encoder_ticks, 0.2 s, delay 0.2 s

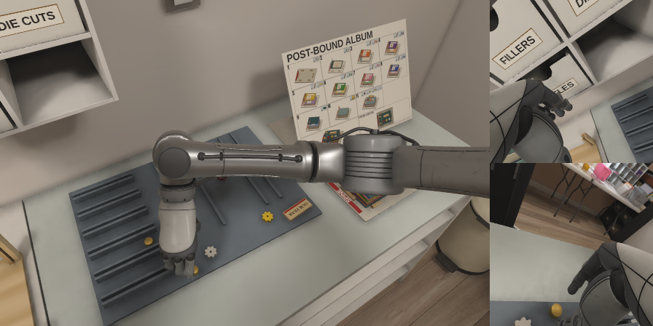R joints 51 12 -48 75 82 -93 -79, 558 47 839, 0 0 -100, -75 66 0, 19, tips 15 26 134, 16 75 135, 7 47 80, -11 43 71. L joints 64 64 -48 118 58 -86 63, 673 252 1166, 0 0 -100, -100 0 0, 104, tips 9 10 133, 25 -112 135, 7 -113 135, -11 -113 131. Torso joints 788. Base. Camera 253 168 1473, 51 -44 -74, -65 -76 0
2628,2184,1507,2904,2986,988,1146,19,15,26,134,16,75,135,7,47,80,-11,43,71,2779,2776,1501,3385,2712,1075,2766,104,9,10,133,25,-112,135,7,-113,135,-11,-113,131,788,0,0,2048

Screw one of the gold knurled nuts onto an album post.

2624,2180,1502,2889,2980,996,1132,19,14,26,134,15,75,135,7,47,81,-11,44,72,2779,2776,1501,3385,2712,1075,2766,104,9,10,133,25,-112,135,7,-113,135,-11,-113,131,788,0,0,2048
